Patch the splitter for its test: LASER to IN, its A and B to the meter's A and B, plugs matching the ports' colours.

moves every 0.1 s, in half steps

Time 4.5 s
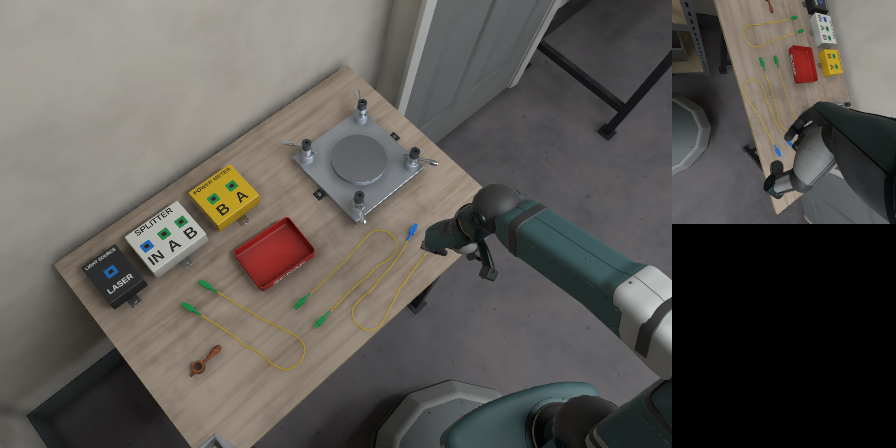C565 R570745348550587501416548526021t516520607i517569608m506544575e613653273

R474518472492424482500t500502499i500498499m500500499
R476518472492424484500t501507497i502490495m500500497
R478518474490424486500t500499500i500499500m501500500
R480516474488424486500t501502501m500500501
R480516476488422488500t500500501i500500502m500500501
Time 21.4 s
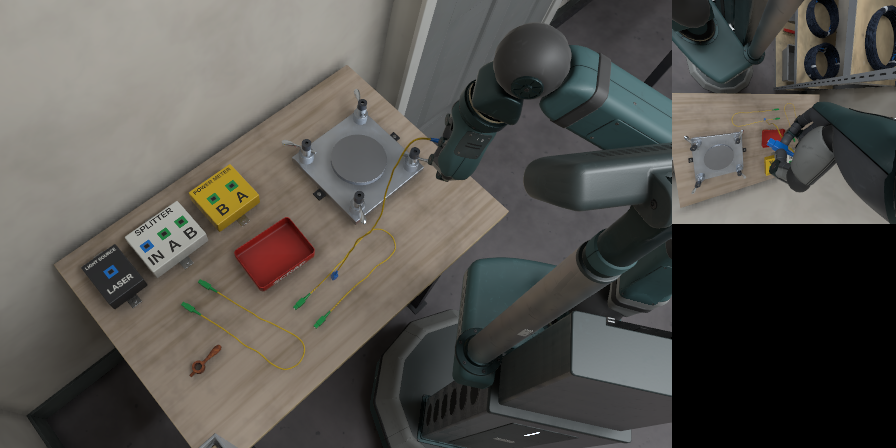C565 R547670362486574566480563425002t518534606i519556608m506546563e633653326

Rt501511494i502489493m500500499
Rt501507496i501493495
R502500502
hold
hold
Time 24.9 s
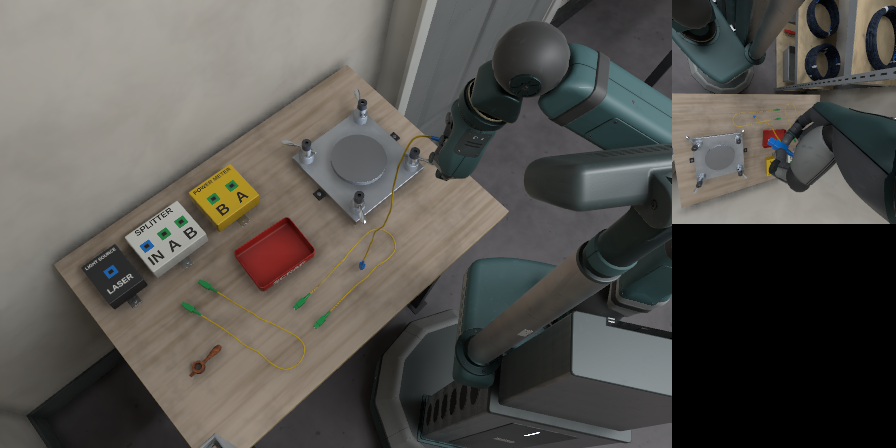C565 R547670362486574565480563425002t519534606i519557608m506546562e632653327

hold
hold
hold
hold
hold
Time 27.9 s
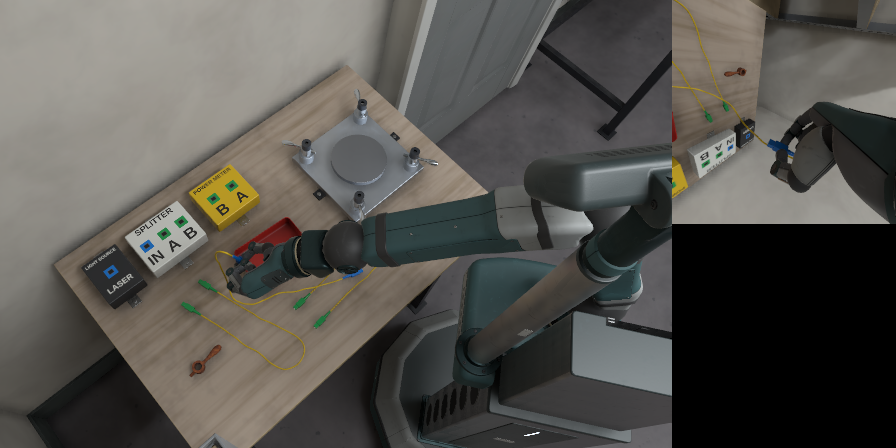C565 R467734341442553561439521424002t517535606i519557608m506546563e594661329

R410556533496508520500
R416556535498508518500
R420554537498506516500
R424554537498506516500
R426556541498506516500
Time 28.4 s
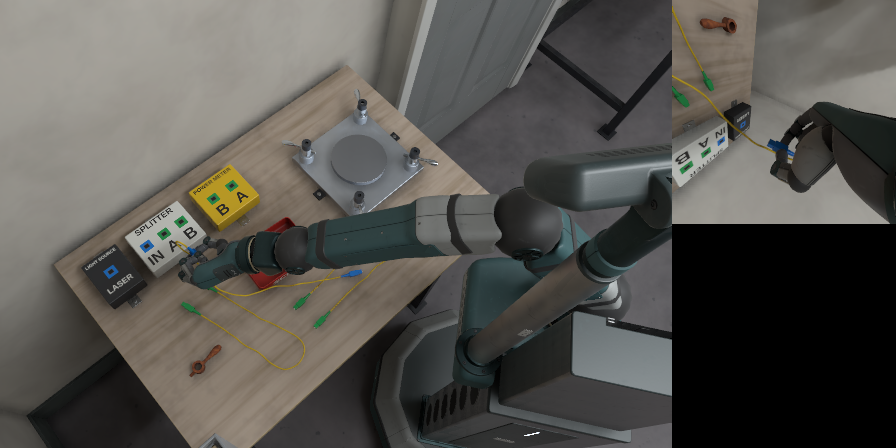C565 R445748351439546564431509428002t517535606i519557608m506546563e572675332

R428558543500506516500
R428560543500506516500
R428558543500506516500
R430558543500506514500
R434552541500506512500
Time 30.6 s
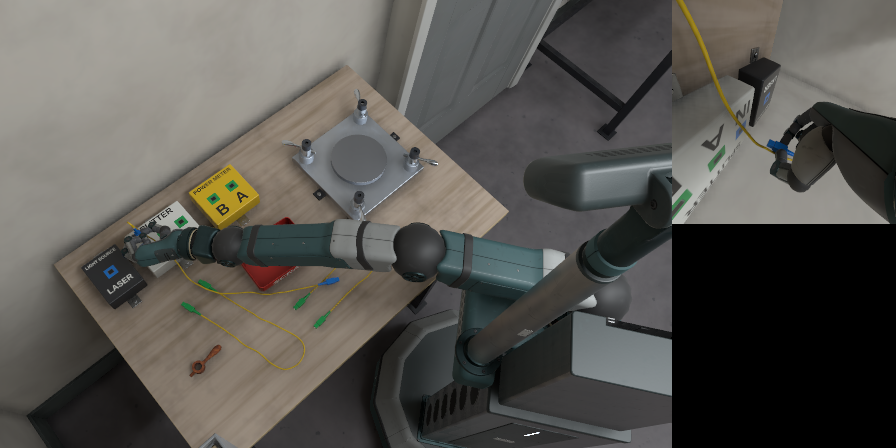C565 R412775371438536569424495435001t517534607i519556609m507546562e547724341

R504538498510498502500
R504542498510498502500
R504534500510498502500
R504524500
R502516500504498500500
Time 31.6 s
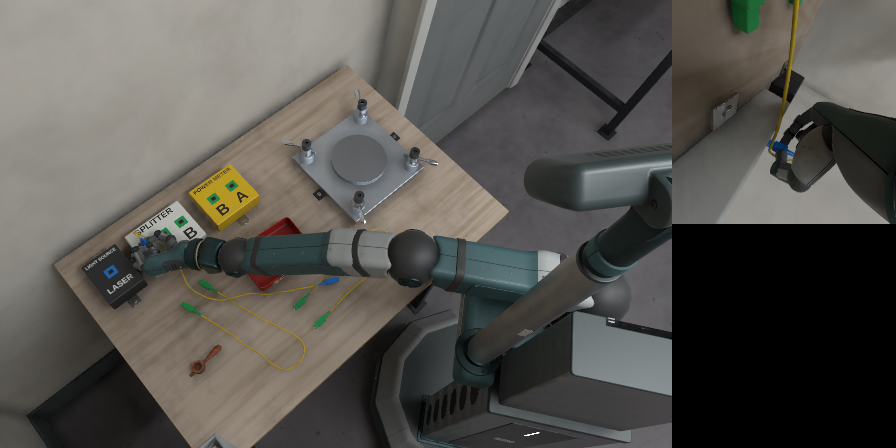C565 R412785371435529571426500433001t517534607i519556609m507546562e546731341

hold
R498504498t503510495i501490494
Rt503511494i502488493
R498504498t503513493i502487492
Rt503515492i503485491
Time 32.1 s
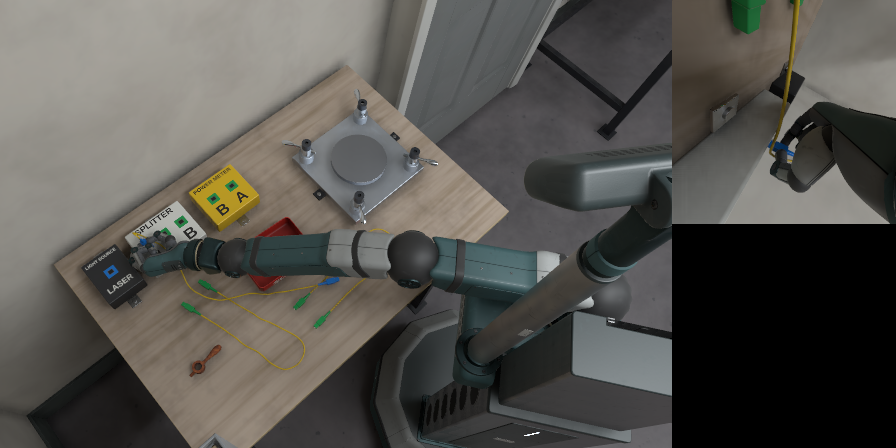C565 R412786371435529571426500433002t517534607i518556609m506546563e546732341

R500504498t504517490i504484489
R502504498t504519489i504483488
hold
R500506500
hold
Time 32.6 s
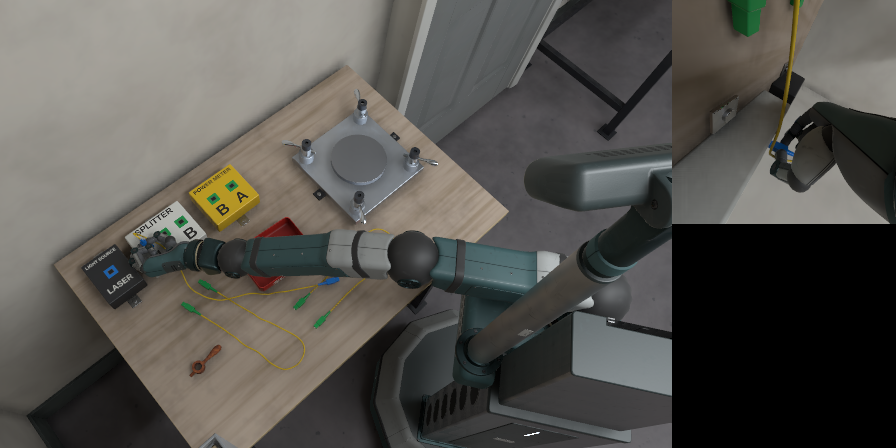C565 R412786371435529571426500432002t517534607i518556609m506546563e546732341

hold
hold
R500508500502500500500t505525483i506477482
R500508500504500500500t505527481i506476480
R500510498506498498500i506475479
R502512498508498498500
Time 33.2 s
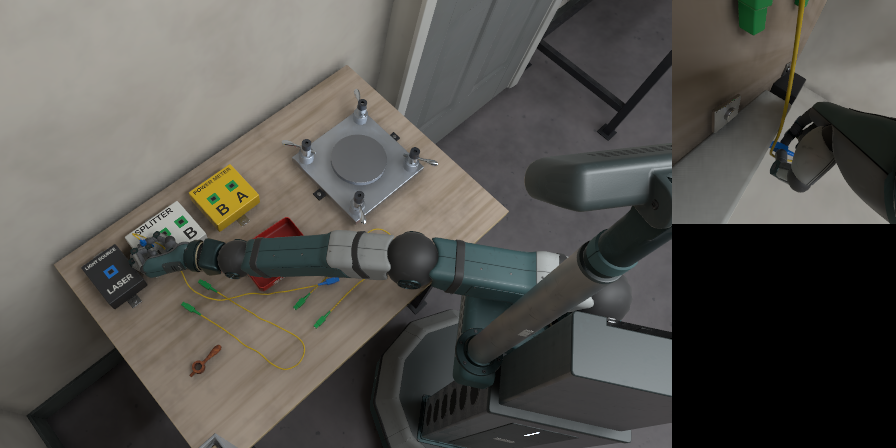C565 R412786371435527571427502432001t517534607i519556609m506546563e546733341

R500514498508498498500
R500514500506498498500t505527480
R502516500496500498500
R502516502490502500500
R502516502496502500500
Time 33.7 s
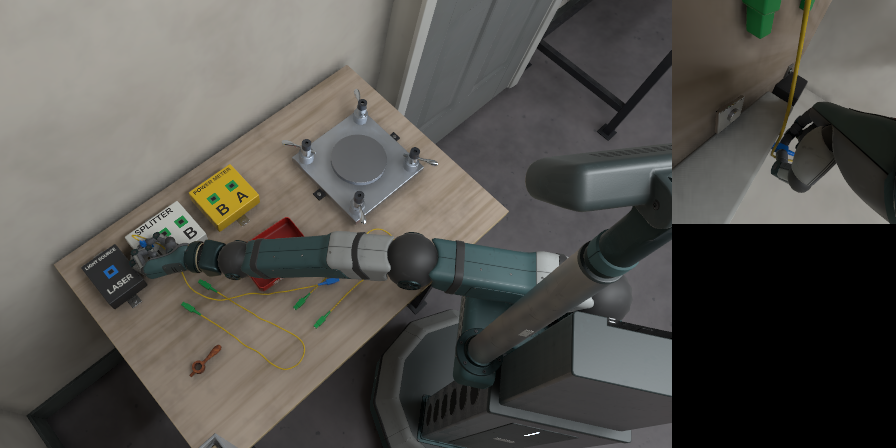C565 R412786370435527571427502432001t516535607i519556609m506546563e546734341

R500514500502500498500
R500512502496500500500
R500512504488504502500
R502512504484504502500
R502512504486504500500
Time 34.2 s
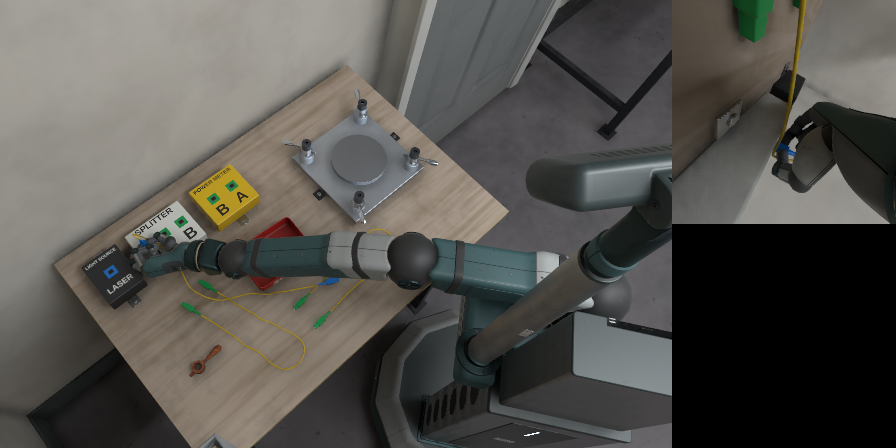C565 R412787371436530570426497433001t516535606i519557609m506546563e546734341

hold
hold
hold
R500508498514496498500
R498506496526492494500
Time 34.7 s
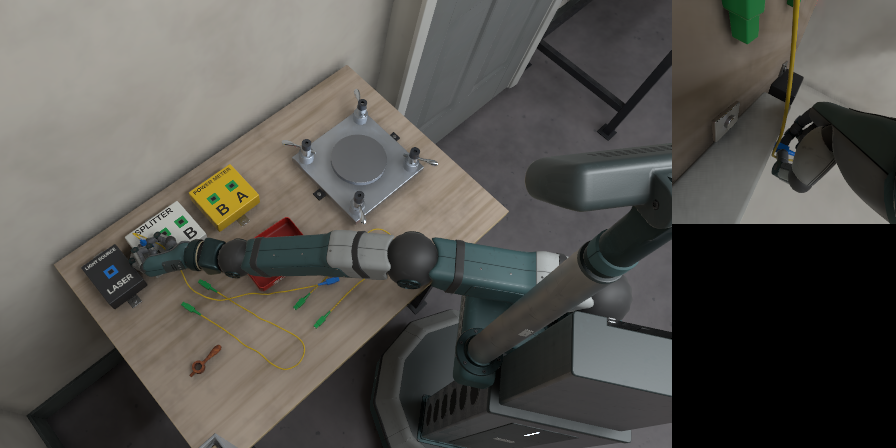C565 R412787371436530570426498433001t516535606i519557609m506546563e546733341

R500506494526492494500
R502508494518494496500t507527481i506474478
R500510498512496498500
R498512500508498498500
R500512500496502500500
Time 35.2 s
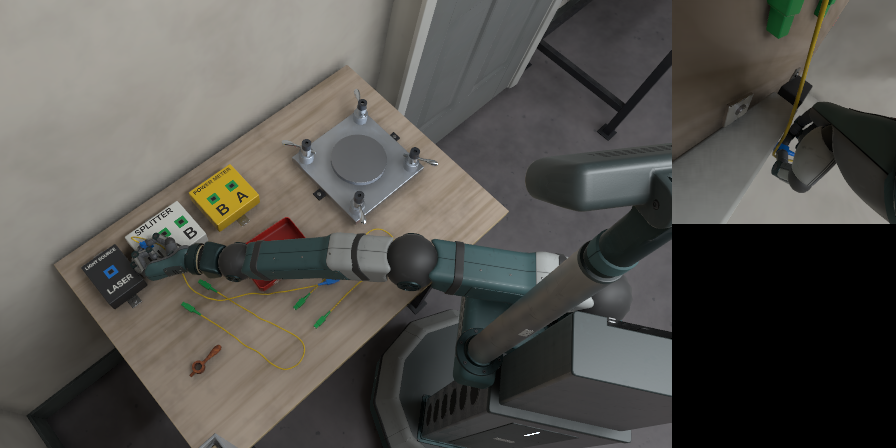C565 R412787370433520571429510430001t516535607i519556609m506546563e546734340

R502512502486504502500t506528480i507473477
R500514500494502500500
R498514500504498498500
R500514502496500500500
R500512504484504502500
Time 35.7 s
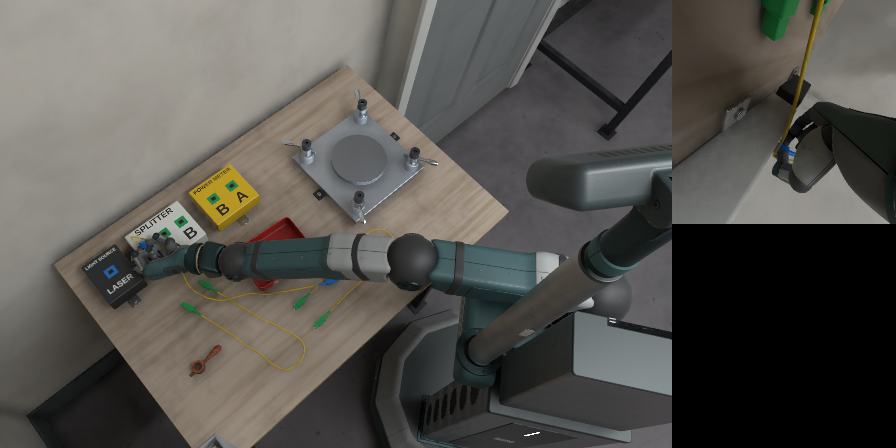C565 R412787370434523571428506431001t515535607i518556610m506546563e546734341

R500512506480506502500
R500512504484504502500
R500514504490502500500
hold
R500514502
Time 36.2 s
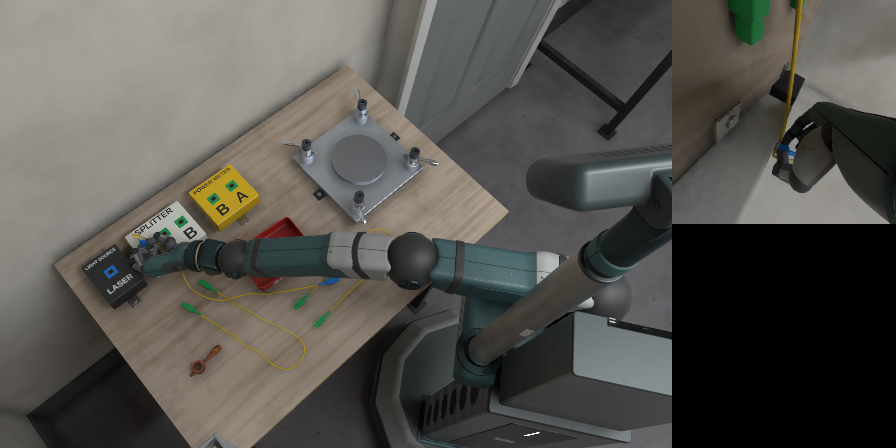C565 R412787371436530570426497433001t515535607i518556610m506546563e546734341

R500514502500500500500
hold
hold
R500510502t506525483i506475480
R500506500t505523485i505477483
R500504500t505517490i504483488m500499502
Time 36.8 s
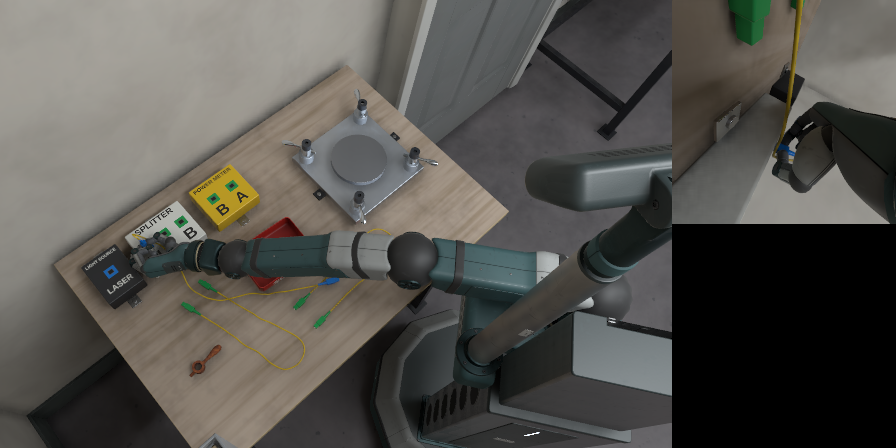C565 R412787371436530570426497433001t515535607i518556610m506546563e546733341

Rt503505496i501497495m500498507
R500502502t502496501i499507498m500499507
Rt502494501i499508498m500499505
R500500500t503493502i499508499m500500502
R500494500t501497499i499504500m500500502
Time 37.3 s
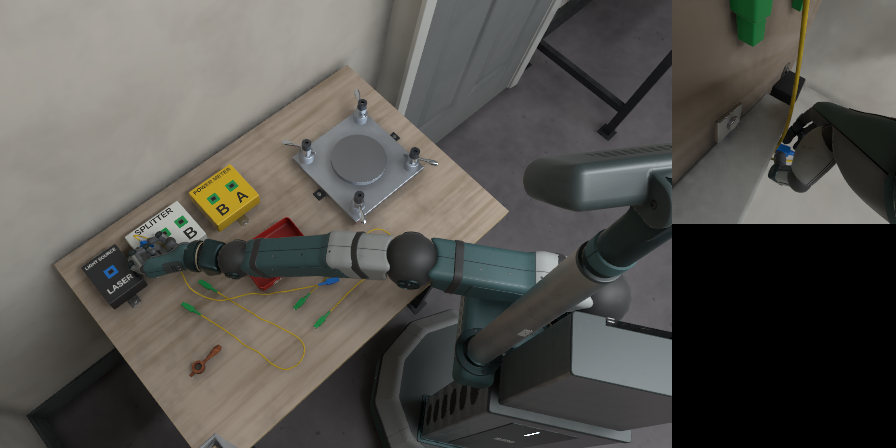C565 R412787371436531570426497433009t517529607i518564607m507544570e546733341

R502486502500500498500t500500499i500501501m500500504
R502482504498500494500i500499501
R502480504498500494500
R502480502498500494500
R502488502
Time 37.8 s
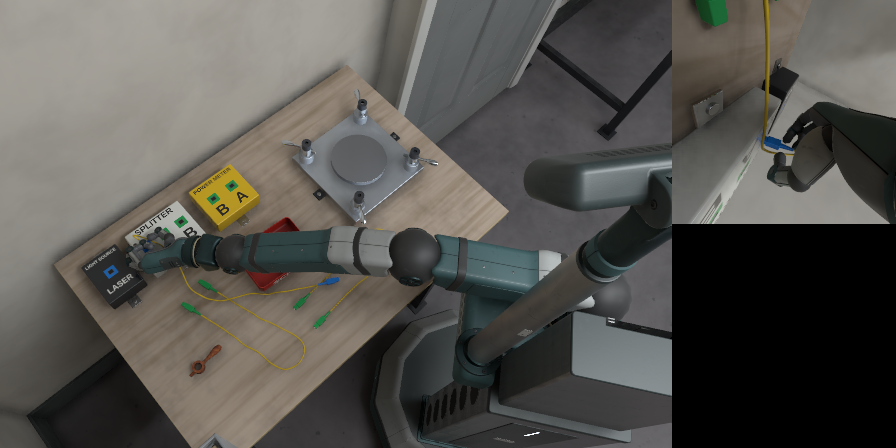C565 R412783371437534570425500433009t517529606i518564608m507543574e547729341

hold
hold
hold
R498498496
R496498492t500505500i500495500
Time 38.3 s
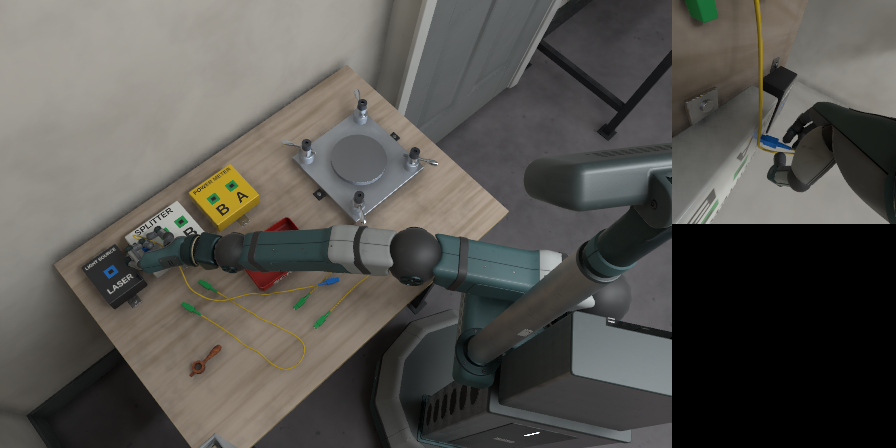C565 R412782371437534570426500433009t517529606i518564608m507543574e547729341

hold
R500502498i501495500
Ri501494500
Rt500501500i501495500
Rt500502500i500495500
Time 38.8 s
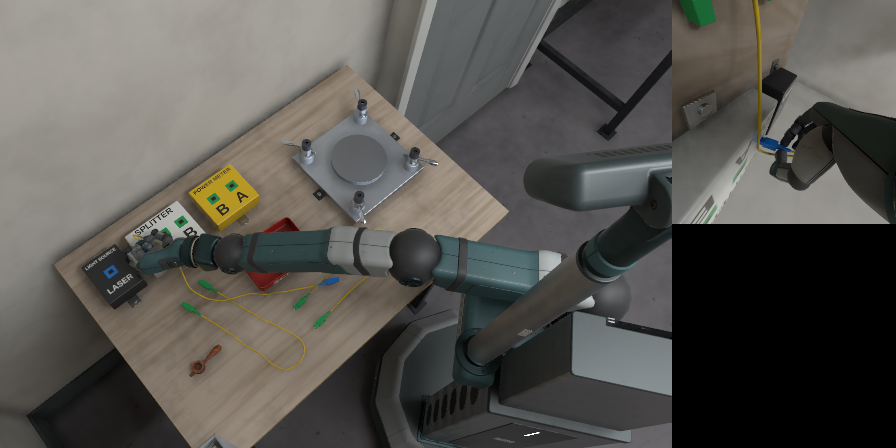C565 R412783370437534570426500433000t517535607i519555608m507543574e547729341

Rt500503500i500495500
Rt500503500i500496499
Rt500501500i500499499
Rt501501498i501497498
Rt501504497i501495497m500500497
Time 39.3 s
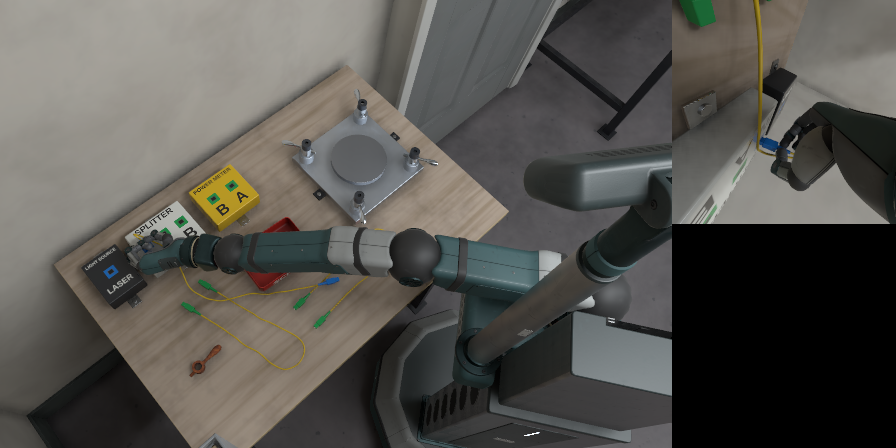C565 R412783370437534570426500433000t518536606i519553608m507543574e547729341

Rt501506496i501493496
Rm500500497
Rt500507497i501493497m500500497
R500502500t501507497m500500497
Rt501505498i501496498m500500497
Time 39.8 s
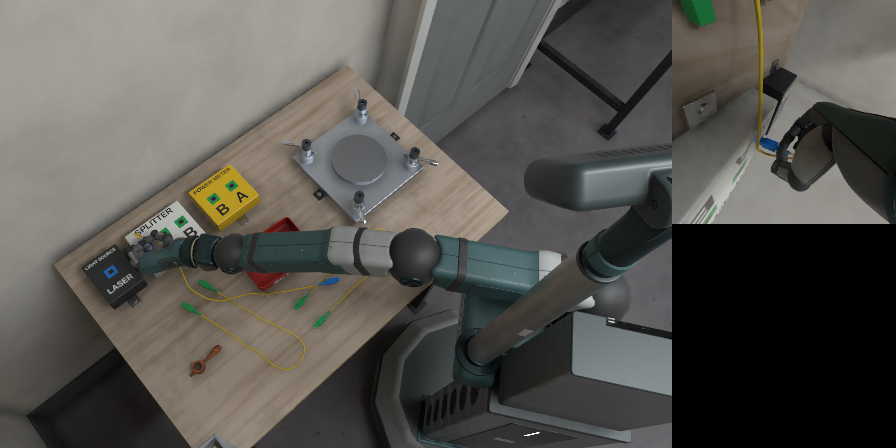C565 R412783370437534570426500433000t517536606i519551608m507544569e547730341

R500504500t501503498i501498498m500500497
R500504504m500500497
R502506506t501504498i501497498m500500497
R502508506t501505498i500496498
R502512506i500495498m500501498
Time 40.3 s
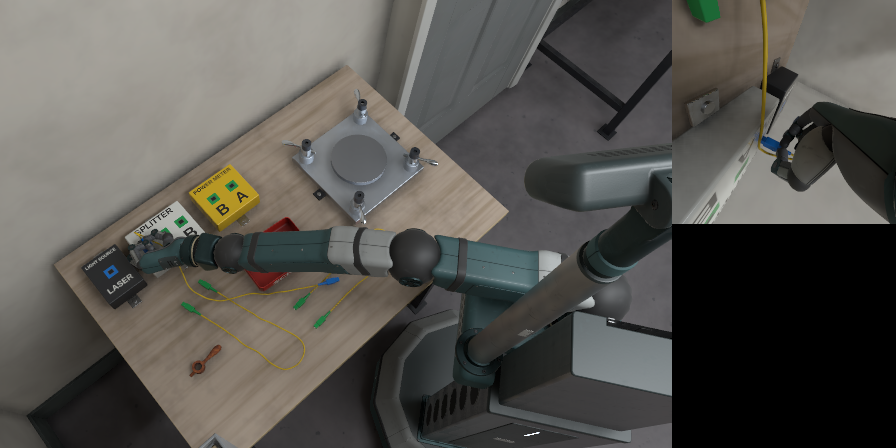C565 R412783371437534570425500433000t517537606i519552608m507544565e547730341

R502514504t501506497i501494497
R502518502
R502522502t501507496i501493496m500501499
R502526502500500498500
R502528502
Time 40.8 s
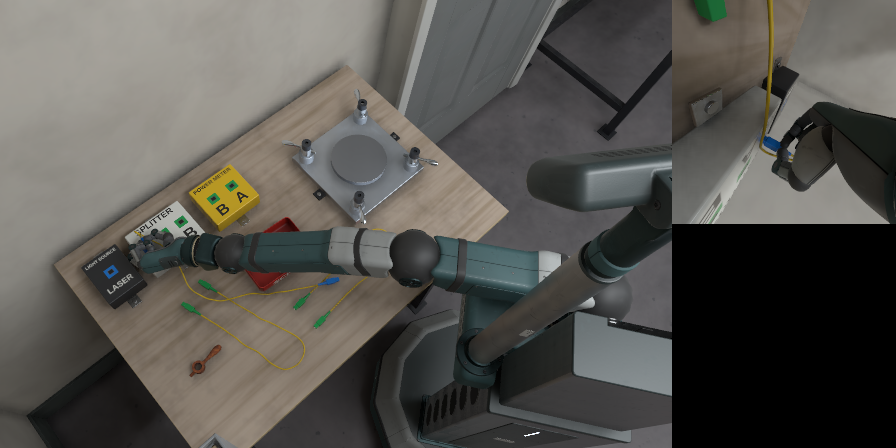C565 R412783371437533570425499433000t517537606i519552608m507545563e546731341

R502530502t502506497
R502532502
hold
hold
R502530502
R502522502
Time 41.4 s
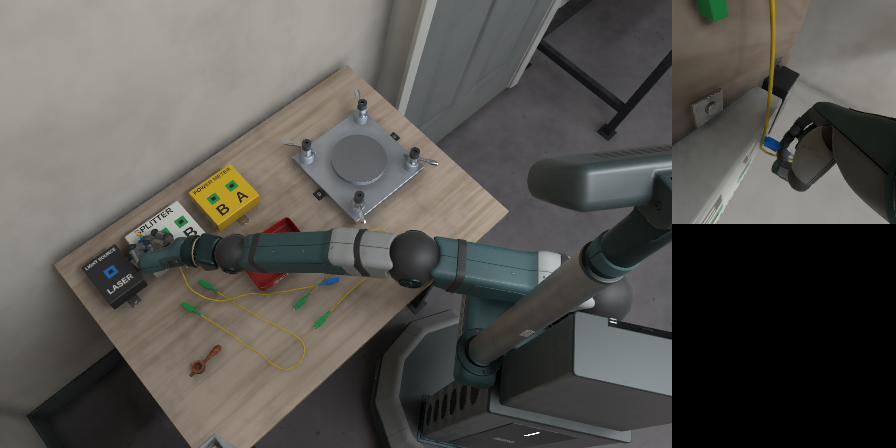C565 R412783371437533570425499433000t517537606i519552608m507545563e546732341

R502514502
R502508502
R502502502
R502500502
hold
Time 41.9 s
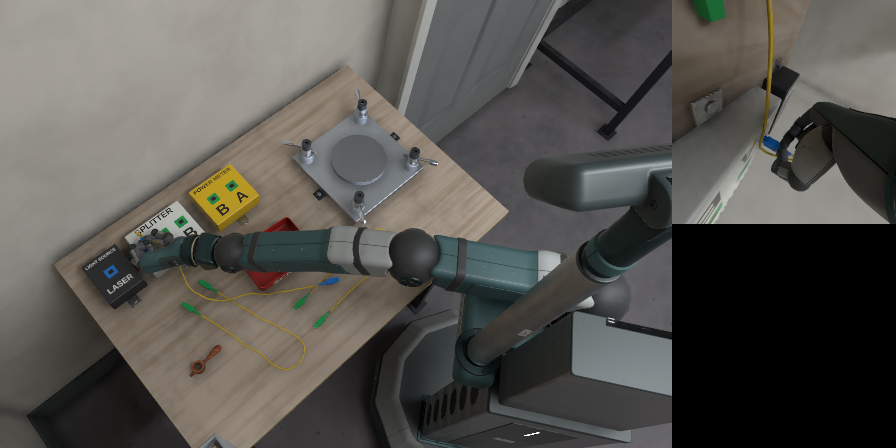C565 R412783371438534570425500433000t517537606i519552608m507545563e547730341

hold
hold
Rt501506497
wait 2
Rt501503498i501496498
R500502500t501500500i500499500
Rt500498500i500502500
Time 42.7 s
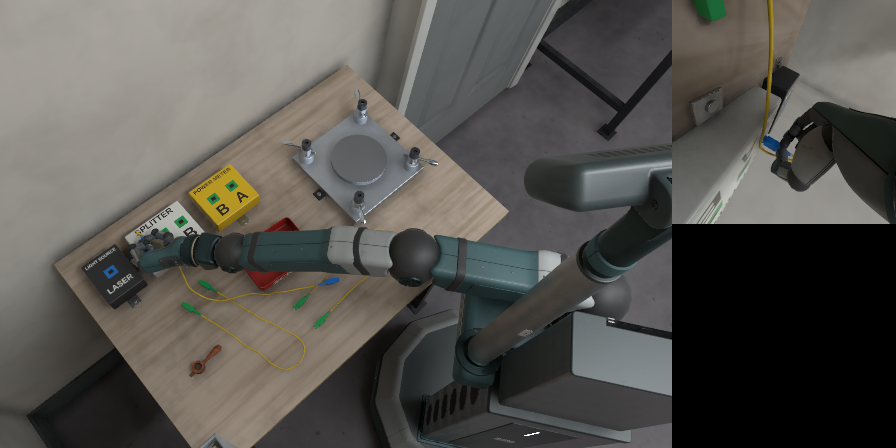C565 R412783371437534570425500433000t518536606i519552608m507545563e547730341

R500500500t500496500i499504500
Rt499490500i498513500m500500502
R500498500t500491502i498514499m500499506
Rt500497500i499510499
R502496498i500502500m499500506
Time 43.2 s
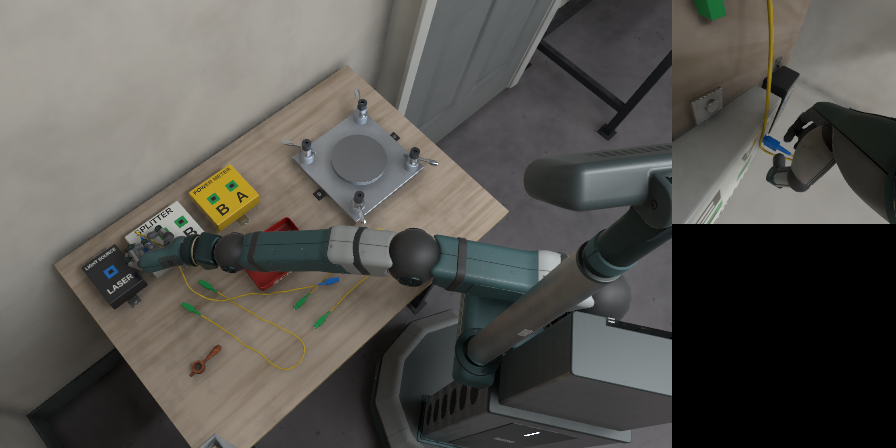C565 R412783372438534570425500433012t517528607i517566607m507544568e547730341

Rm499500505
R502498498t500501500i500498501m500499505
R502498500
Ri500499500
Rm500500501
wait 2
Rt500504500i500495500
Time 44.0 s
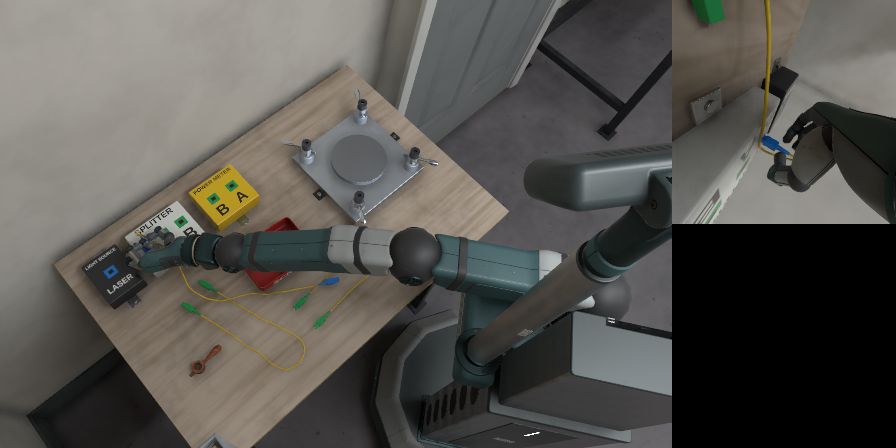C565 R412783371437534570425500433009t517530606i518564608m506543574e547729341

R500500502
Rt500504500i501495500
R500502502i501495500
Rt500502500i501495500
R500502500t500498500i500495500
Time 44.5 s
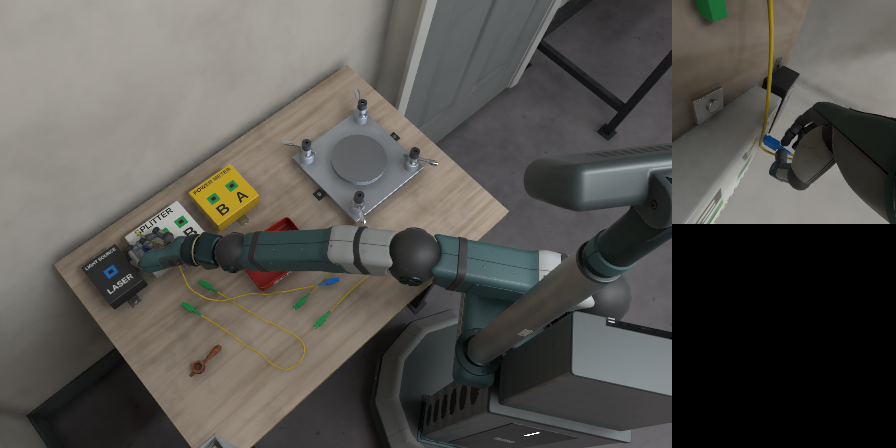C565 R412783372438534570425500434001t517535606i519557608m506543574e547730341

R500502500t500496500i500495500
R500504500t500500499i500499499
R500506500t501504499i501497498m500500499
R500510500t501507497i501495496m500500497
R502514498t501507497i501494496
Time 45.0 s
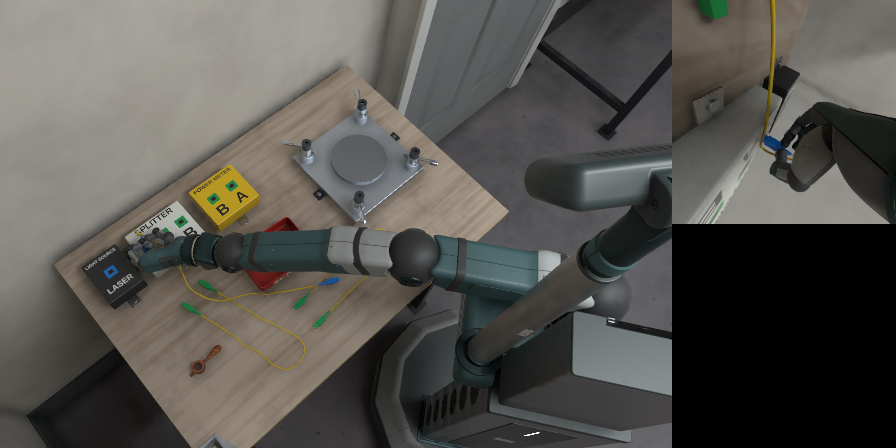C565 R412783372437534570425500434000t518535606i519554608m507544573e547731341

R502516498m500500497
R500520498t501507497i501494497m500500497
R500524500m500500497
R502528500m500500497
R502532500i501493497m500500497
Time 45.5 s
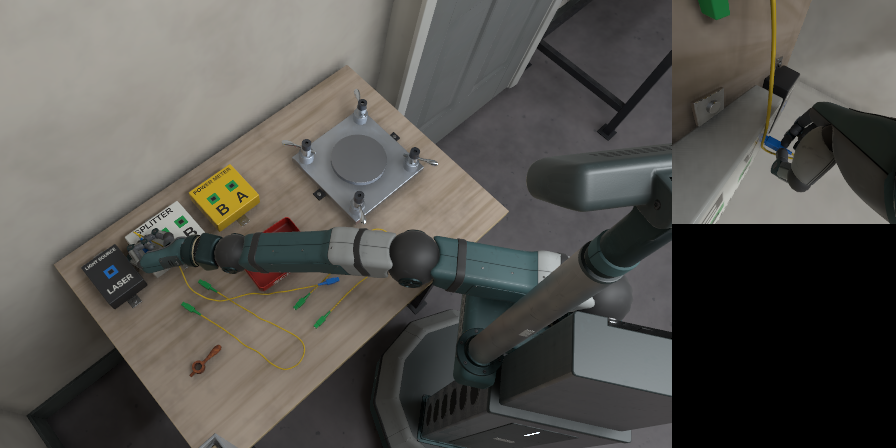C565 R412784372437533570425499434000t517536606i519554607m507544568e546732341

hold
Rm500500497
R502516500
R502508500
R502500500t501507496m500501498
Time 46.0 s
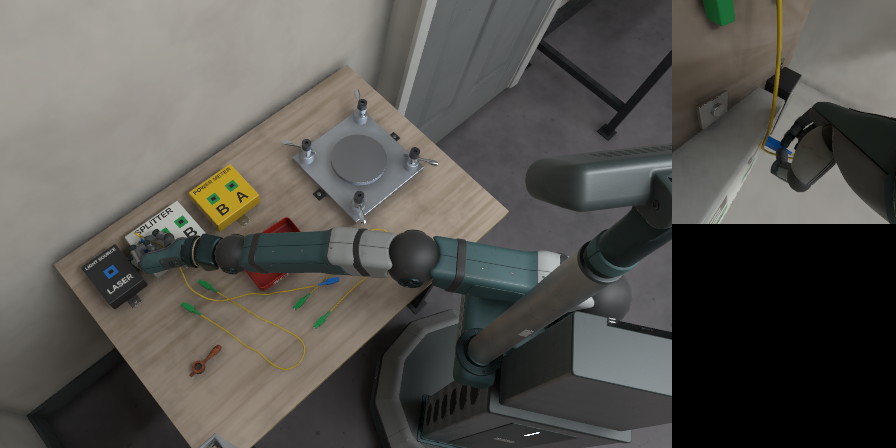C565 R412784371437534570425500434000t517536606i519553608m507544565e546732341

R502494500
R500492500
Rt500504499i501495498
Rt500505498
Rt500506498i501495497
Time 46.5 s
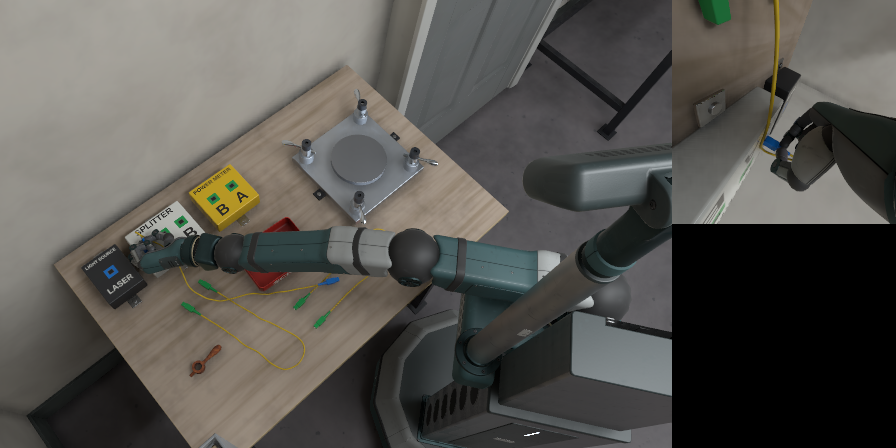C565 R412784371437534570425500433000t518537606i519552608m507545563e547731341

Rt500507496i501494496
hold
Rt500508496i501493496
hold
Rt500506497i501495497
R500498500t500502499i500498499
R500500500t500499500i500501500
Rt500496500i500503500
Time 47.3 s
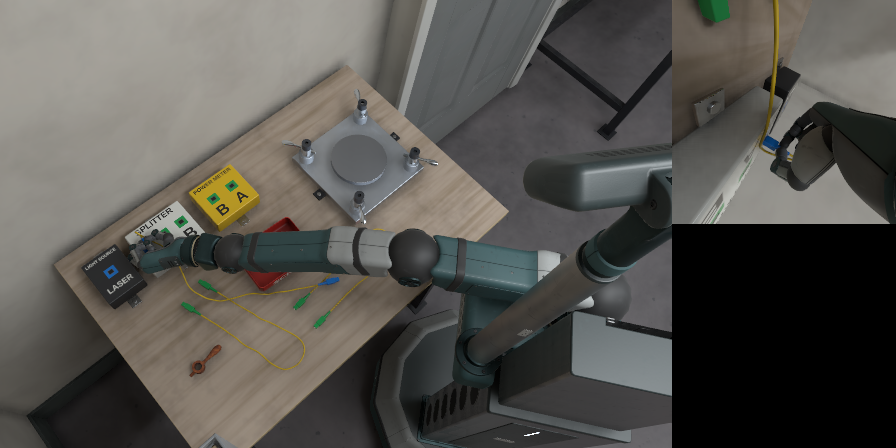C565 R412784371437534570425500433000t518537606i519552608m507545563e547731341

R502500498t500494501i499505500
R514494484500498500500t499490500i498513500m500499505
R528486468500496500500t499495500i499509500m500498507
R534478462500496500500t499497500i499508500m500498507
R536478462500496498500m499500506
